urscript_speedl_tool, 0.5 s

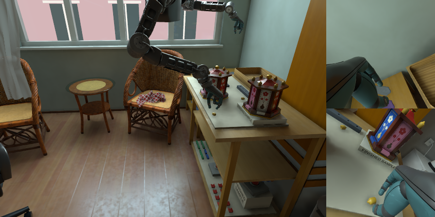R 291 527 1024, -7 100 -6, 98 5 -21, 14, tips 15 26 125, 15 67 125, 7 44 74, -10 40 66. L 661 227 1888, 0 100 0, -97 0 -26, 14, tips 15 -26 124, 15 -68 126, 6 -44 74, -10 -40 66. Base. Camera 1375, 0 47 88, 100 0 0

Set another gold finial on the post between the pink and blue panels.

speedl(in_tool([0.022, -0.014, 0.000, -0.36, -0.79, -0.94]), a=5) # right
rq_move(218) # right
set_thumb([0.000, 0.000, 0.000]) # right
set_index([0.000, 0.000, 0.000]) # right
set_middle([0.000, 0.000, 0.000]) # right
set_ring([0.000, 0.000, 0.000]) # right
speedl(in_tool([0.000, 0.000, 0.000, 0.00, 0.00, 0.00]), a=5) # left
rq_move(218) # left
set_thumb([0.000, 0.000, 0.000]) # left
set_index([0.000, 0.000, 0.000]) # left
set_middle([0.000, 0.000, 0.000]) # left
set_ring([0.000, 0.000, 0.000]) # left
set_base([0.000, 0.000, 0.000])
